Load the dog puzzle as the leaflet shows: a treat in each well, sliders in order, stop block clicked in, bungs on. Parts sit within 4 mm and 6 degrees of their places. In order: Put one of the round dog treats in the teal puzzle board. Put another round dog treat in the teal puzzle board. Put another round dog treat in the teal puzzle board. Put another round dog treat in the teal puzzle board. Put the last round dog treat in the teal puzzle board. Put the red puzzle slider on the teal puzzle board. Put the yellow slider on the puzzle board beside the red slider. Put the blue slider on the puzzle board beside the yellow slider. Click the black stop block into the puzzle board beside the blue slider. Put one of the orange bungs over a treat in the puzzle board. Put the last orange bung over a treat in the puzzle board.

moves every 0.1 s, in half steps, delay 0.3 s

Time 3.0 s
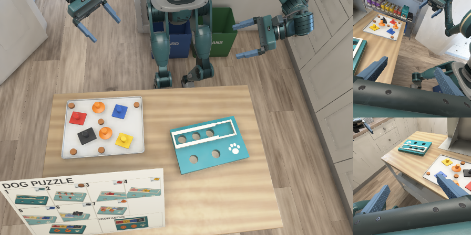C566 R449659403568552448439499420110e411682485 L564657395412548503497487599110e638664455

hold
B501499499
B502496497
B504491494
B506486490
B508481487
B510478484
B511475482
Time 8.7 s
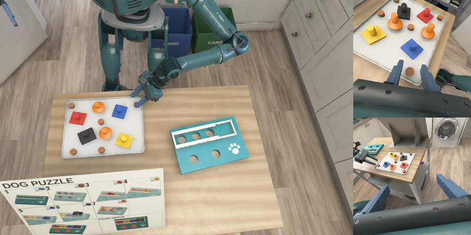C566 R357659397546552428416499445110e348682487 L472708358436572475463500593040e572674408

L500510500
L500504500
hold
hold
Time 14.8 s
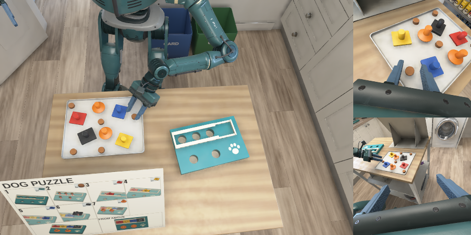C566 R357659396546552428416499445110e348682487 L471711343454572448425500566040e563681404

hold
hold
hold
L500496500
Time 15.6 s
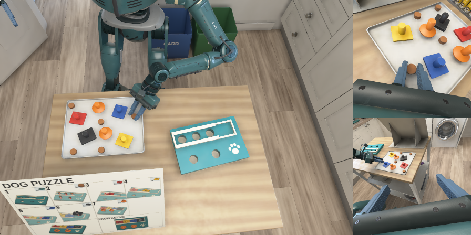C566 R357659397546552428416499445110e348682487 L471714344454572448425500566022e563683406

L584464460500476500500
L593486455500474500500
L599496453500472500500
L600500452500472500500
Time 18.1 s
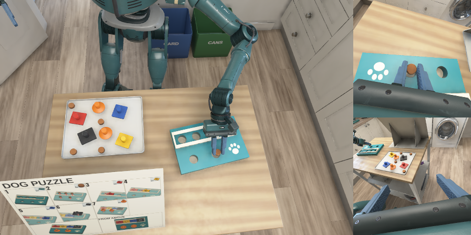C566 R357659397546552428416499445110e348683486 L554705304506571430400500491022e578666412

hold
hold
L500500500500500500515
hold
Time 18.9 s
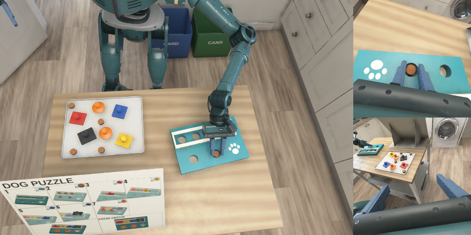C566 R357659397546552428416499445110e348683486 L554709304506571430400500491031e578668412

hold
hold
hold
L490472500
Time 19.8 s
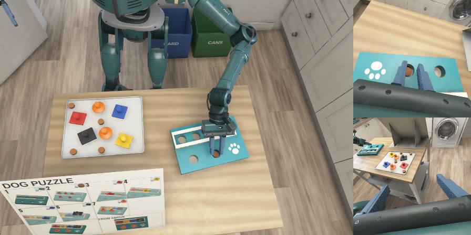C566 R357659396546552428416499445110e348683486 L551703304506571430400500491024e578667411

L388500501500508500500
L388500501501508502500
L388500501501508502500
L388500501500508500500
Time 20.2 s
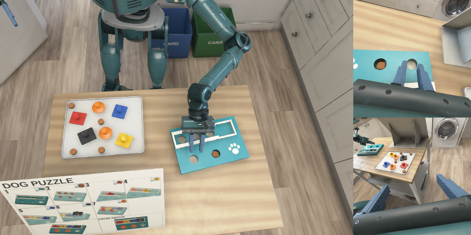C566 R357659396546552428416499445110e348682487 L529700305503572431400500497028e571671403

L389500503502508499500
L389500503502508499500
L389500503500508500500
L389502503500508500500e430502462
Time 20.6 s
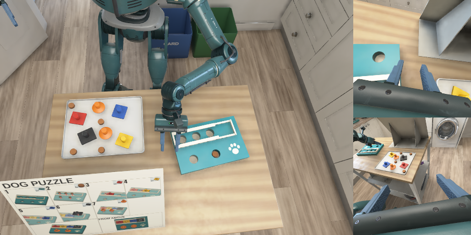C566 R357659397546552428416499445110e348682487 L505700305498572431400500502040e558676394

L388500501501508502500e438480455
L386500503501508502500e441460450
L389500503500508500500e438454452
L392502503500508500500e433458459
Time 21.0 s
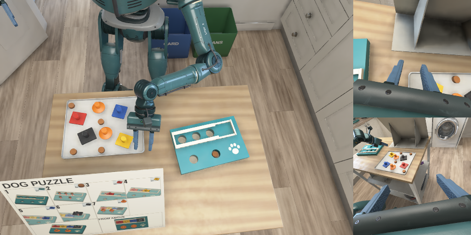C566 R357659397546552428416499445110e348682487 L481700306495573431400501508040e543678386

L400510504501508502500e432464467
L410516504501506502500e436468475
L437524502500504500500e453482487
L466528499
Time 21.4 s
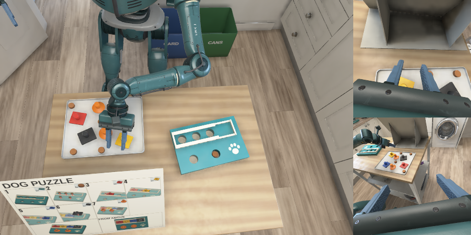C566 R357659396546552428416499445110e348682487 L460700306491573432401501513040e529670376

L487520500
L496506501501502502500
hold
hold
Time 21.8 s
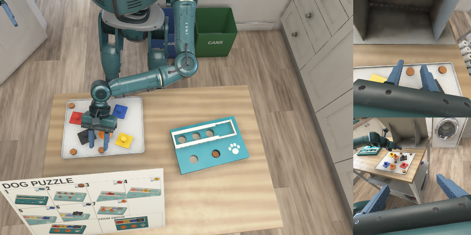C566 R357659397546552428416499445110e348683486 L443705307489573433401501516040e518666373

L502524499e500500500
L502546499e500500500
L502546499e498504501
L500530500500500500460
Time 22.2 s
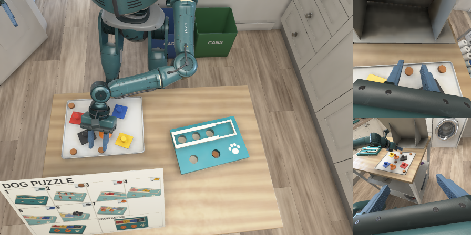C566 R357659397546552428416499445110e348683486 L443706307488573433401500517040e518666373

L500516500
L500506500
hold
hold
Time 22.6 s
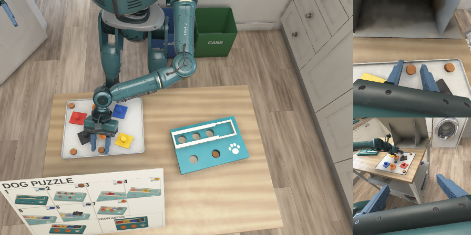C566 R357659396546552428416499445110e348683486 L443714307488573433401500517040e518667374

hold
L501496502
L503472500
L512446498
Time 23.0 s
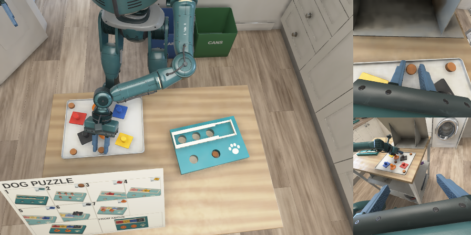C566 R357659397546552428416499445110e348683486 L443715307488573433401500517026e518667374

L540438496500498500500
L570448494
L591468491500496500500
L600486490
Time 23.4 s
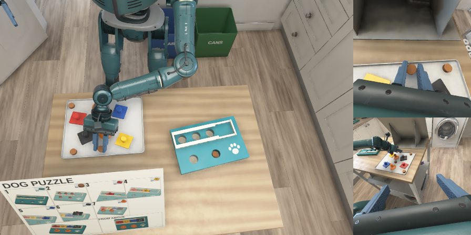C566 R357659396546552428416499445110e348683486 L444709307488573433401500517022e519665373

L602500492500496500500
L605500489500496500500
L605500489500496500500e579486531
L603502491500496500500e572484532
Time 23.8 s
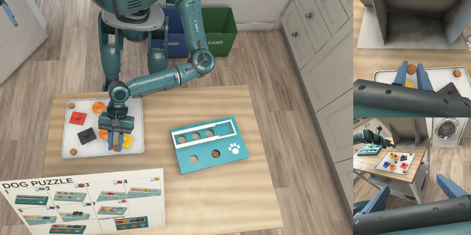C566 R357659397546552428416499445110e348683486 L459702305490573433401500515022e535662374

L602500492500496500500e567486535
L603500491500496500500e564486538
L603500491500496500500
L603500491502496499500
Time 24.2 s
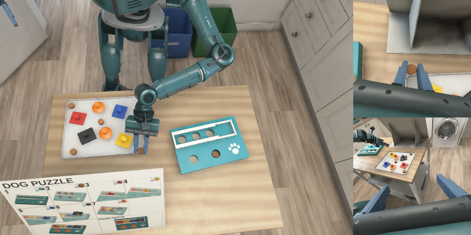C566 R357659397546552428416499445110e348683486 L484702303492573432401500512022e552659381

L603502491502496499500
L600502490500496500500
L593506491
L582510493500498500500
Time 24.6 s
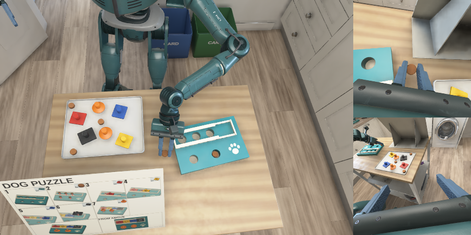C566 R357659397546552428416499445110e348683486 L507702301494573432400500509022e565657389

L559518496500498500500
L534520498499498498500
L516514497
hold
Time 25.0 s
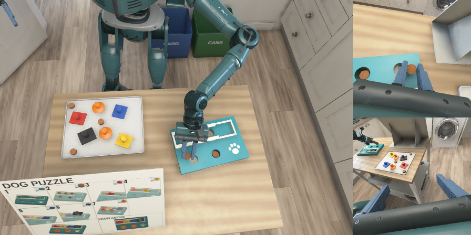C566 R357659397546552428416499445110e348683486 L527703299495573432400500507022e573654396

hold
L498500501
hold
L500508500501500502500e499498498
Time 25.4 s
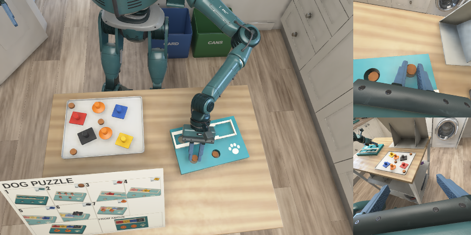C566 R357659396546552428416499445110e348683486 L532706298496573432400500506022e574655398

L500516500e499498498
L500516500
L502512499
hold
L500502500
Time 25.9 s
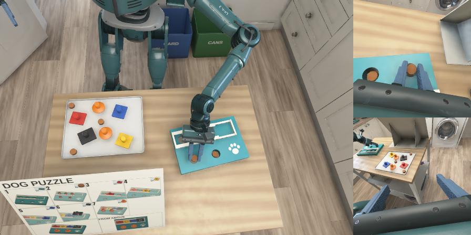C566 R357659397546552428416499445110e348682487 L531707298496574432400500506022e574655398

hold
hold
L500500500500500500514
hold
L500500500500500500497
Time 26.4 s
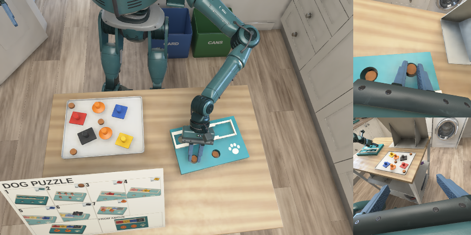C566 R357659397546552428416499445110e348682487 L531709298496573432400500506022e574655398

hold
hold
hold
hold
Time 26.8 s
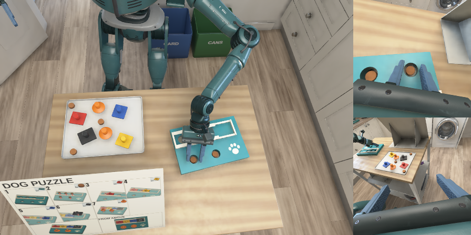C566 R357659397546552428416499445110e348682487 L531709298496573432400500506036e574655398

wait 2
L491472505
L475448510500502500500
L441452522498504501500
L410474535498506501500
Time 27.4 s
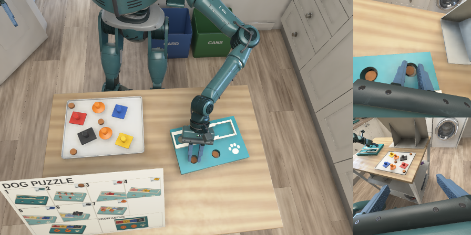C566 R357659397546552428416499445110e348682487 L531709298496573432400500506024e574655398

L396492541500508500500
L395498542500508500516e473510473
L395500542500508500500e468512470
L395500542499508498500e461518468
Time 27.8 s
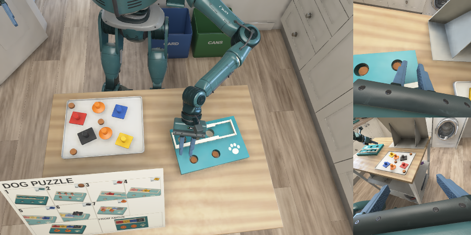C566 R357659397546552428416499445110e348682487 L520701303493573432400499509024e573654396

L393502543500508500500e454520465
L393502543500508500500e450518464
L396500541500508500500
L393500543498508501500
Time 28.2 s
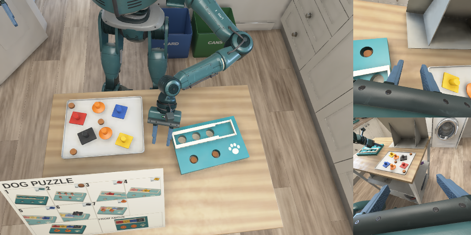C566 R357659397546552428416499445110e348682487 L497700312490573432401500515040e566657390

L395500542498508501500
L395500542500508500500
L396500541500508500500e421512469
L399504541499508498500
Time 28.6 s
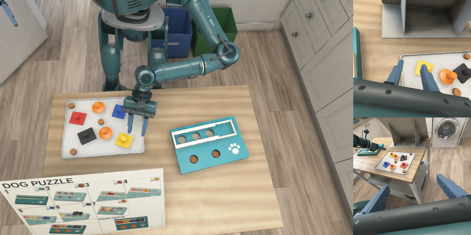C566 R357659396546552428416499445110e348682487 L474700322485572432402500521040e553662382

L405510539497508500500
L415518535500506500500
L444524523500504500500
L467528514
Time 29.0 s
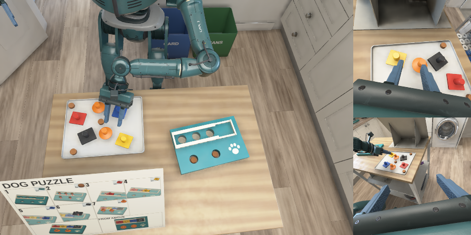C566 R357659396546552428416499445110e348682487 L452700331482572433404500526040e536665376

L487520506
hold
hold
hold
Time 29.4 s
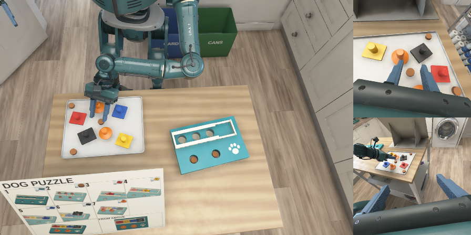C566 R357659397546552428416499445110e348682487 L439705336480571433404501530040e525669375

hold
L502522499
L500544497
L502544499
L500528500500502500460
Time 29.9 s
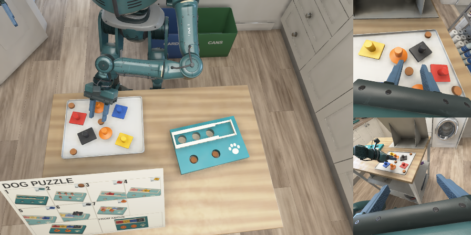C566 R357659397546552428416499445110e348682487 L438706337480571433405500530040e524670376

L500514500
L500508500
hold
hold
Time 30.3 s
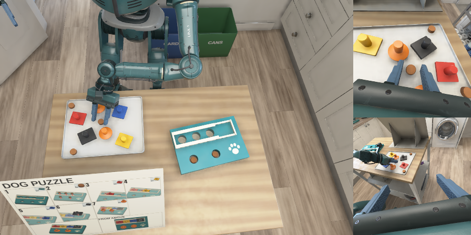C566 R357659397546552428416499445110e348682487 L438714336479571433405500530035e525673377

hold
L500498500
L504472499
L515444496500498500500e514470486
L546438491500494500500
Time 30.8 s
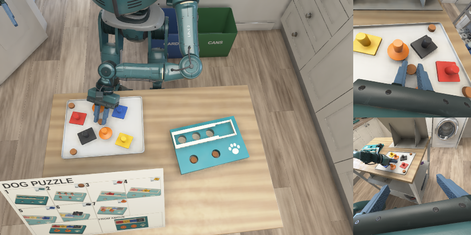C566 R357659397546552428416499445110e348682487 L438714336479571433405500530022e525673378

L579450482500492500500
L599472479500492500500
L605490477500490500500
L609498476500490500500
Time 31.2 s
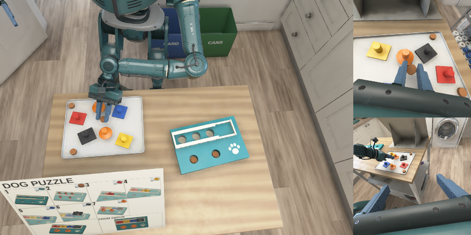C566 R357659397546552428416499445110e348683487 L443705335480571433404501529022e529669376

L610500477500490500500e587480537
L610500477500490500500e581476540
L608500477500490500500e577476543
L606500475500490500500e571476546
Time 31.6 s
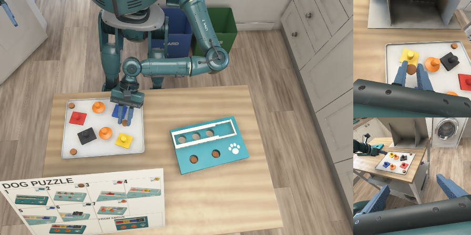C566 R357659396546552428416499445110e348683486 L468702330485571431402500521022e547665380

L608500477500488500500e565476548
L610500477500488500500e559476550
L606502478500490500500e554474551
L599506479500492500500
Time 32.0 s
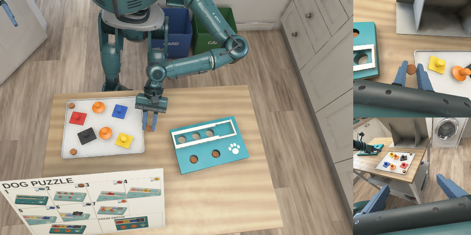C566 R357659397546552428416499445110e348682487 L491702324490571431401500514022e564660390

L587510480500492500500
L564516487500494500500
L539520491500496500500
L517514496
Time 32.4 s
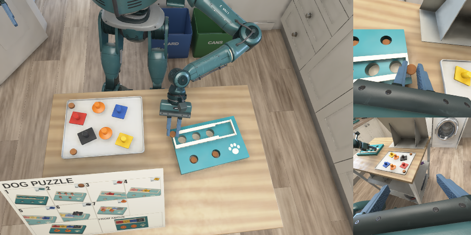C566 R357659397546552428416499445110e348682487 L513703320495571430400500507022e576655400

L506506498
hold
hold
L498508501
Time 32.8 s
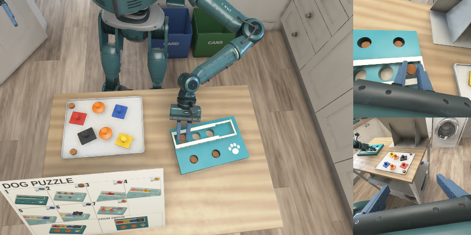C566 R357659396546552428416499445110e348682487 L521706318497571430400500504022e579654404

L500516500
L500516500500500497500
L500510500
hold
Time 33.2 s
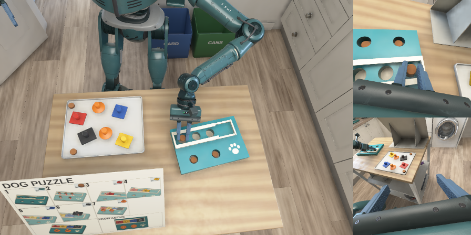C566 R357659397546552428416499445110e348682487 L521706318497571430400500504022e579654404

L502502499
hold
hold
L498500501500500500515
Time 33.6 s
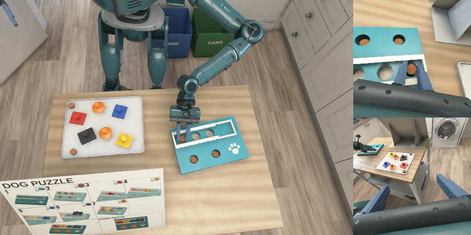C566 R357659397546552428416499445110e348682487 L521709318498571430400501504022e578655404

hold
L500500500500500500497
hold
hold
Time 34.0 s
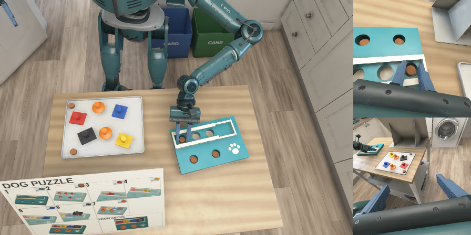C566 R357659397546552428416499445110e348682487 L521709318498571430400501504032e578656404

hold
hold
hold
hold
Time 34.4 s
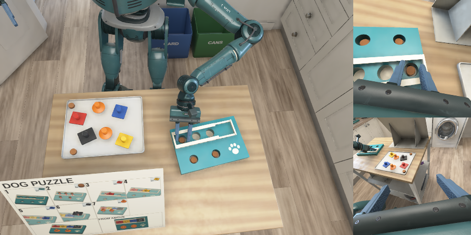C566 R357659397546552428416499445110e348682487 L521709318498571430400501504033e578656404

L492472499
L477450498
L444454491
L413474488500502500500e453510443
L398488485498502501500e440516436
